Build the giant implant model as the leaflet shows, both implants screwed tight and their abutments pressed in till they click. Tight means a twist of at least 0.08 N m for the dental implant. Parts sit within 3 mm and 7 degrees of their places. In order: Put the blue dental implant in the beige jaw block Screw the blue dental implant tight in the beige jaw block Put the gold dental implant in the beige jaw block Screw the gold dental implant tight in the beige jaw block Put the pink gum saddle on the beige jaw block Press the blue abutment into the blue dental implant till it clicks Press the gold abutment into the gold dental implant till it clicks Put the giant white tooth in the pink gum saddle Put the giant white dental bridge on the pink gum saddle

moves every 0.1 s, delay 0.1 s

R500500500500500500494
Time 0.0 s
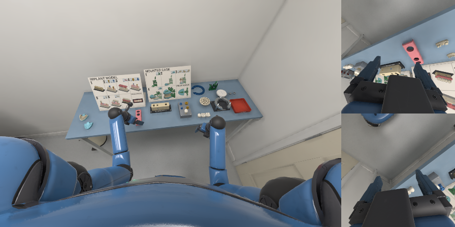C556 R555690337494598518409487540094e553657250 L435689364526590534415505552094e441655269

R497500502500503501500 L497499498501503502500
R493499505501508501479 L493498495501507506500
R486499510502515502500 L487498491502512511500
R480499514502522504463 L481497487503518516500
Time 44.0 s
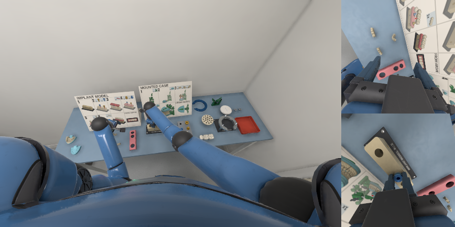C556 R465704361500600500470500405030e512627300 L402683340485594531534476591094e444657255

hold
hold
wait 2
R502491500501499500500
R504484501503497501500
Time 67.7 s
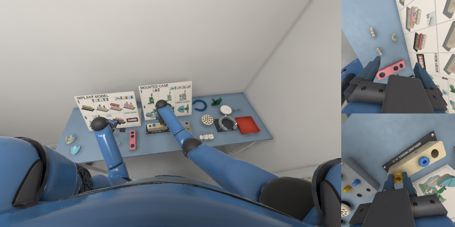C556 R484702364500600500411500546026e524637295 L402683340485594531534476591094e444657255

R500500500500555500500
R500500500500555500500
R500500500500555500500
R500500500500555500500
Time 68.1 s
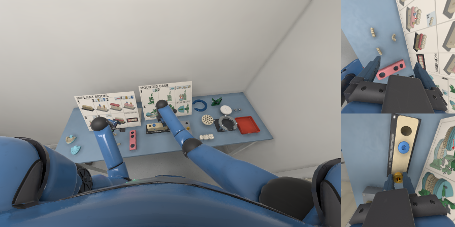C556 R484702364500600500475500597026e524637295 L402683340485594531534476591094e444657255

R500500500500554500500
R500500500500555500500
R500500500500555500500
R500500499500555500500
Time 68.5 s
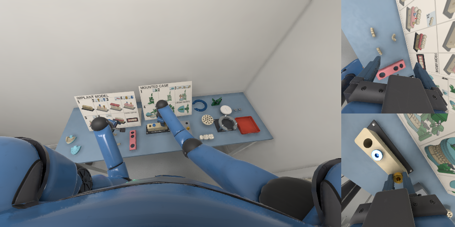C556 R484702364500600500555500584026e524637295 L402683340485594531534476591094e444657255

R500500499500555500500
R500500499500554500500
R500500499500554500500
R499500499500555500500
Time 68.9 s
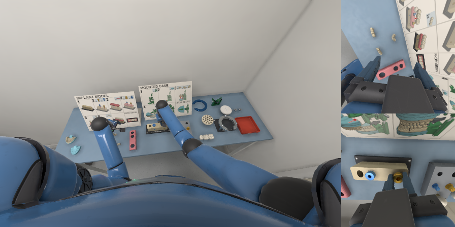C556 R484702363500600500597500526026e524637294 L402683340485594531534476591094e444657255

R499500499500555500500
R499500499500554500500
R499500499500555500500
R499500499500555500500
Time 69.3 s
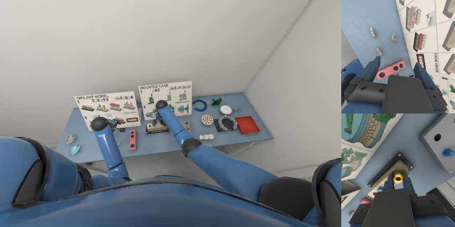C556 R484702364500600500578500438026e524637294 L402683340485594531534476591094e444657255

R499500499500554500500
R499500500500554500500
R499500500500555500500
R499500500500555500500
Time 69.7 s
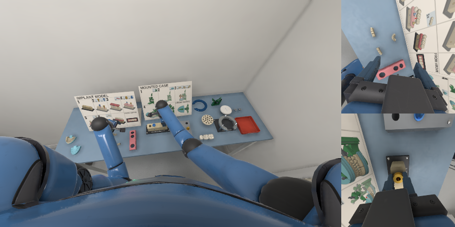C556 R484702364500600500506500400026e524637295 L402683340485594531534476591094e444657255

R499500500500553500500
R499500500500545500500
R499500500500535500514
R499500500500519500509
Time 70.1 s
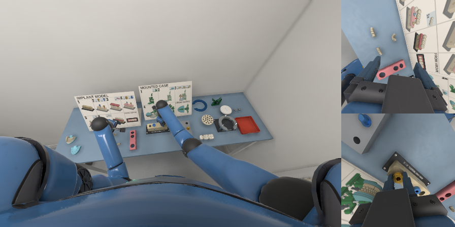C556 R484703364501600500438500422026e524637295 L402683340485594531534476591094e444657255

R499500500500506500500
hold
hold
hold
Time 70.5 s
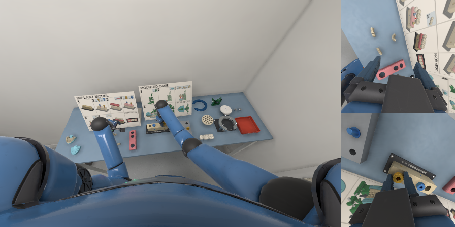C556 R484703364500600500429500429040e524637295 L402683340485594531534476591094e444657255

hold
hold
hold
hold
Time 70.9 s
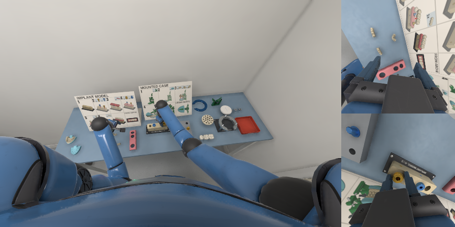C556 R484703364501600500430500429035e524636295 L402683340485594531534476591094e444657255

R500499500500498500500
R500499500500487500500
R500500500500473500500
R500500500500459500500
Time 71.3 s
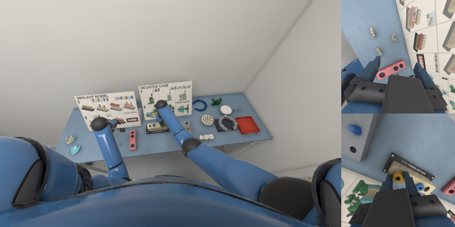C556 R484702364501600500440500420035e524636295 L402683340485594531534476591094e444657255

R500500500500449501500
R500499499500446501500
R501500499500446500500
R500500500500445500500
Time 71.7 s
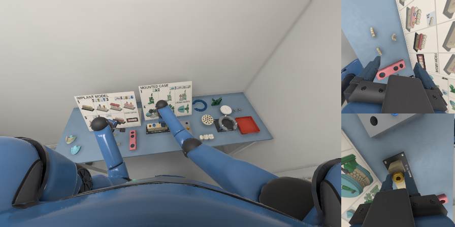C556 R484702364500600500512500401035e524637295 L402683340485594531534476591094e444657255

R500500500500445500500
R500500500500446500500
R500500500500446500500
R500499500500445500500
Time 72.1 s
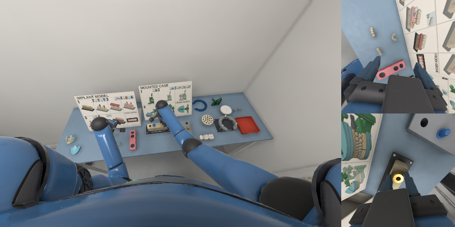C556 R484703364500600500581500442035e524637295 L402683340485594531534476591094e444657255

R500499500500445500500
R500500499500445500500
R500500499500445500500
R500500500500446500500
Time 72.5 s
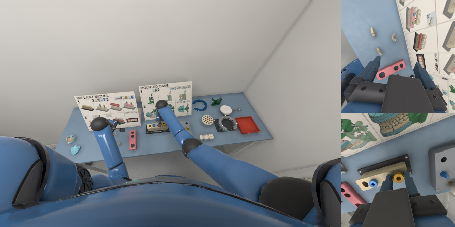C556 R484703364500600500598500522035e524637295 L402683340485594531534476591094e444657255

R500500500500445500500
R500500500500445500500
R500499500500446500500
R500499500500446500500
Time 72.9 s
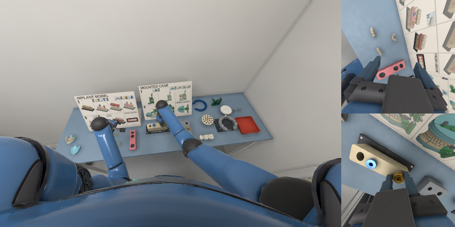C556 R484703364500600500549500587035e524637295 L402683340485594531534476591094e444657255

R500500500500445500500
R500500500500445500500
R500499500501445500500
R500499500501446500500
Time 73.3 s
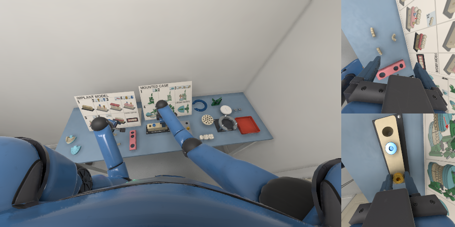C556 R484703364500600500469500595035e524637295 L402683340485594531534476591094e444657255

R500500499500446500500
R500500499500445500500
R501500500500446500500
R501500500500455500500
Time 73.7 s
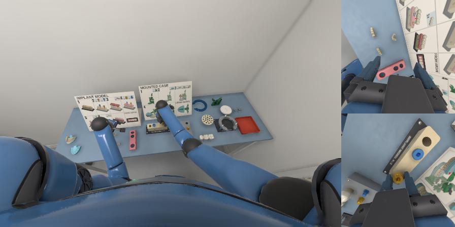C556 R484703364500600500409500541035e524637295 L402683340485594531534476591094e444657255

R500500500500466500500
R500500500500481500500
R500499500500494500500
R500499500500499500500
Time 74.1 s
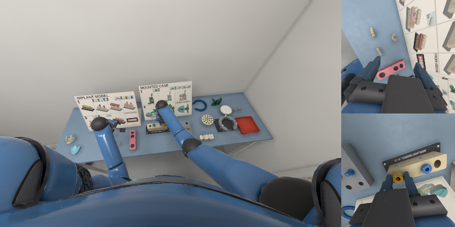C556 R484703364500600500400500500035e524637295 L402683340485594531534476591094e444657255

R500500500500500500465
hold
hold
hold
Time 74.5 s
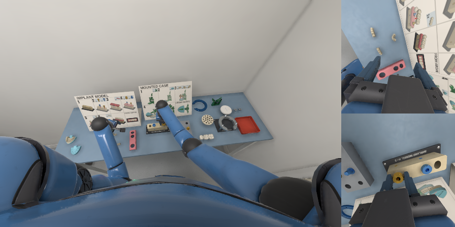C556 R484703364500600500400500499026e524637295 L402683340485594531534476591094e444657255

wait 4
R499499500
hold
hold
R499499500500514500500
R499499500500529500500
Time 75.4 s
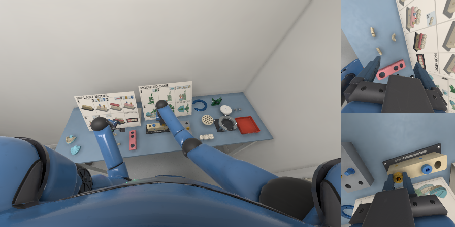C556 R484703364500600500400500508026e524637295 L402683340485594531534476591094e444657255

R499499500500541500500
R499499500500550500500
R499499500500554500500
R499499500500555500500
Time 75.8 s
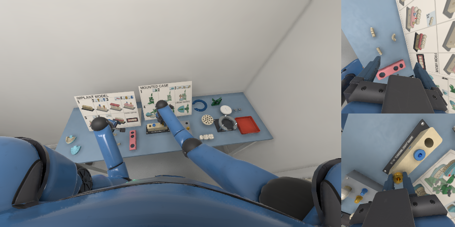C556 R484703364500600500422500563026e524637295 L402683340485594531534476591094e444657255

R499499500500555500500
R499499500500555500500
R499499500500556500500
R499499500500556500500
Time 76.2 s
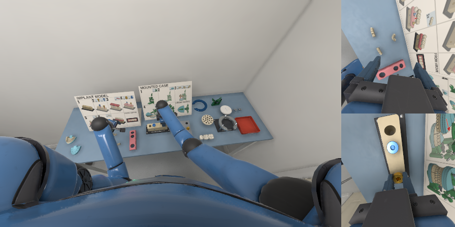C556 R484703364500600500505500600026e524637295 L402683340485594531534476591094e444657255

R499499500500555500500
R499499500500555500500
R499499500500555500500
R499499500500555500500
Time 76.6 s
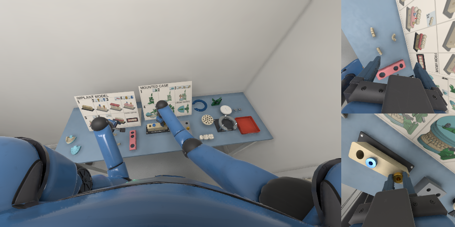C556 R484703364500600500578500563026e524637295 L402683340485594531534476591094e444657255

R499499500500555500500
R499499500500555500500
R499499500500555500500
R499499500500555500500
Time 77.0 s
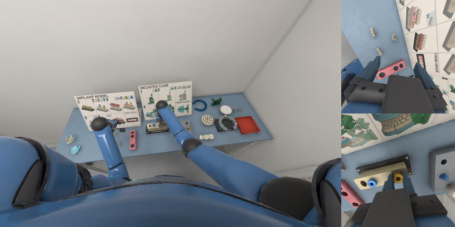C556 R484703364500600500599500485026e524637295 L402683340485594531534476591094e444657255

R499499500500555500500
R499499500500556500500
R499499500500556500500
R499499500500555500500
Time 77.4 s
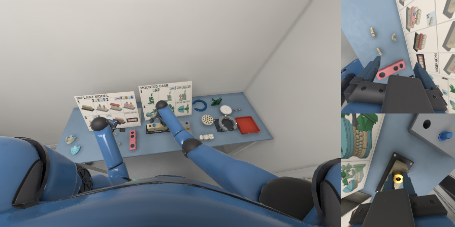C556 R484703364500600500555500417026e524637295 L402683340485594531534476591094e444657255

R499499500500555500500
R499499500500555500500
R499499500500555500500
R499499500500554500500
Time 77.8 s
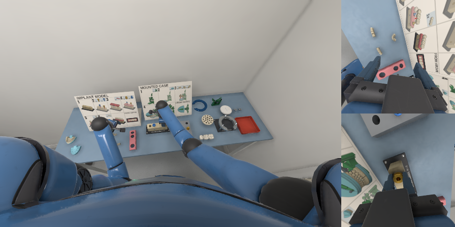C556 R484703364500600500486500401026e524637295 L402683340485594531534476591094e444657255

R499499500500546500500
R499499500500535500514
R499499500500519500509
R499499500500507500500
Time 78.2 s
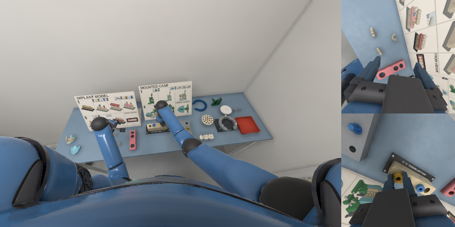C556 R484703364500600500430500428026e524637295 L402683340485594531534476591094e444657255

hold
hold
R500499500
R501500500500497500500
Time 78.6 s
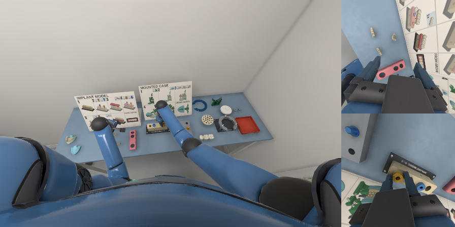C556 R484703364500600500429500429035e524636295 L402683340485594531534476591094e444657255

R501500500500486500500
R500500500500473500500
R500499500500459500500
R500499499500450500500
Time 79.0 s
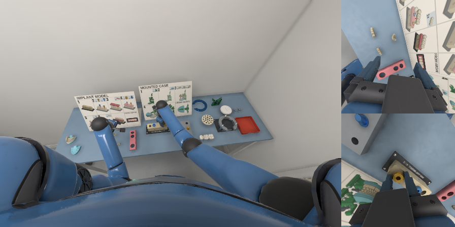C556 R484703364500600500453500412035e524636295 L402683340485594531534476591094e444657255

R500500499500446500500
R500500500500445500500
R500500500500446500500
R500500500500446500500
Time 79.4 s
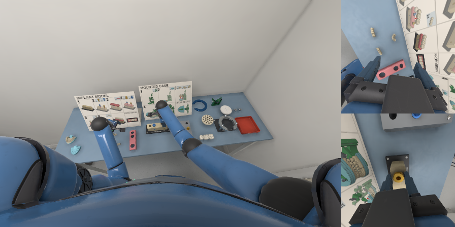C556 R484703364500600500533500405035e524637295 L402683340485594531534476591094e444657255

R500500500500445500500
R500499500500445500500
R500499500500446500500
R500500499500445500500
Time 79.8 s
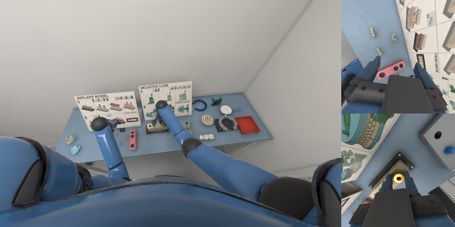C556 R484703364500600501592500460035e524637295 L402683340485594531534476591094e444657255

R501500499500445500500
R501500500500445500500
R500500500500445499500
R500500500500446499500
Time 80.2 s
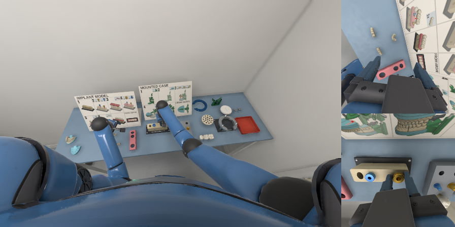C556 R484703364500600500591500542035e524637295 L402683340485594531534476591094e444657255

R500499500500446500500
R500499500500445500500
R500500500500445500500
R500500500500446500500
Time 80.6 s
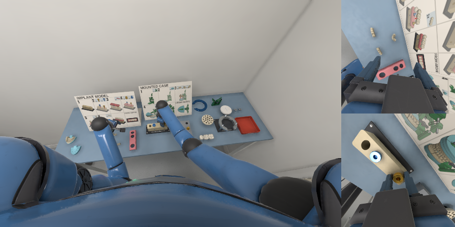C556 R484703364500600500520500598035e524637295 L402683340485594531534476591094e444657255

R500499500500446500500
R500499500500445500500
R500500500500445500500
R500500499500445500500
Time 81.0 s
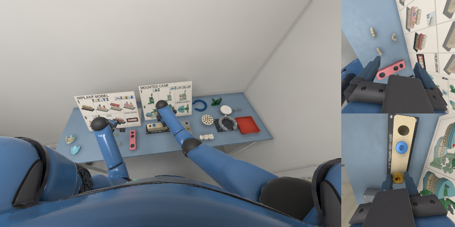C556 R484703364500600500450500586035e524636295 L402683340485594531534476591094e444657255

R500499499500445500500
R500500500500447500500
R500500500500455500500
R500500500500466500500
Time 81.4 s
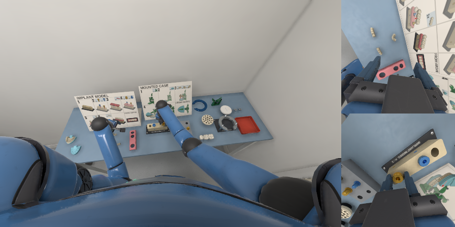C556 R484703364500600500403500524035e524636295 L402683340485594531534476591094e444657255

R500500500500481500500
hold
hold
R500499499500500500465
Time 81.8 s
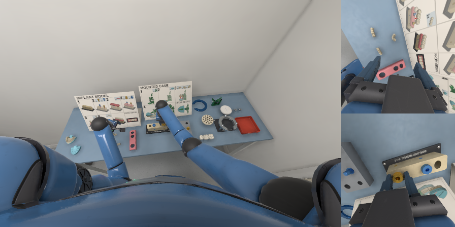C556 R484703364500600500400500500035e524636295 L402683340485594531534476591094e444657255

hold
R500500500
hold
hold
hold
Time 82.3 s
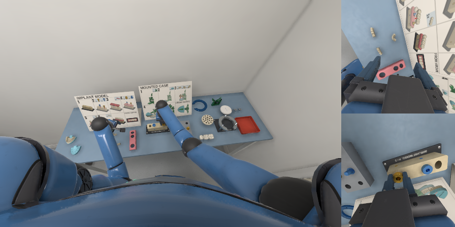C556 R484703364501600499400501499026e524636295 L402683340485594531534476591094e444657255

hold
hold
R499500500501516501500
R499500500501532501500
R499500500500544500500
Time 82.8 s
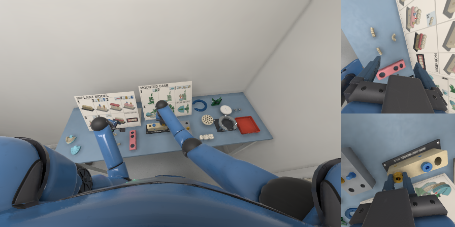C556 R484703364500600500403500523026e524637295 L402683340485594531534476591094e444657255

R499500500500551500500
R499500500500554500500
R499500500500555500500
R499500500500555500500
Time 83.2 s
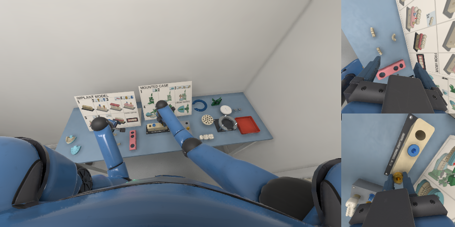C556 R484703364500600500440501580026e524636295 L402683340485594531534476591094e444657255

R499500500500555500500
R499500500500555500500
R499500500500555500500
R499500500501555500500
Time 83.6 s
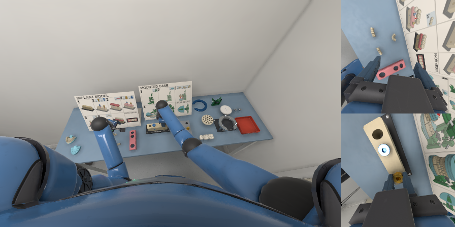C556 R484703364500600500529500596026e524637295 L402683340485594531534476591094e444657255

R499500500500555500500
R499500501500555500500
R499500501500555500500
R499500501500555500500
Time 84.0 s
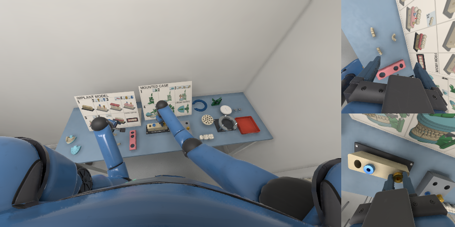C556 R484703364500600500590500543026e524637295 L402682340485594531534476591094e444657255

R499500501500555500500
R499500501500555500500
R499500501500555500500
R499500501500555500500
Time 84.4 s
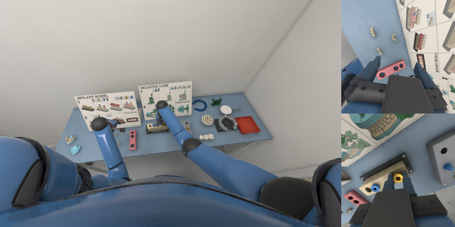C556 R484704364500600500592500462026e524637295 L402682340485594531534476591094e444657255

R499500501500555500500
R499500501500556500500
R499500501500555500500
R499500501500555500500
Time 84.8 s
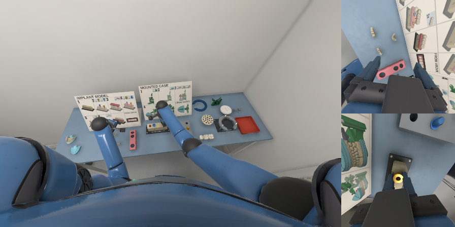C556 R484704364500600500534500406026e524637295 L402682340485594531534476591094e444657255

R499500500500554500500
R499500500500547500500
R499500500500538500500
R500500500500523500500
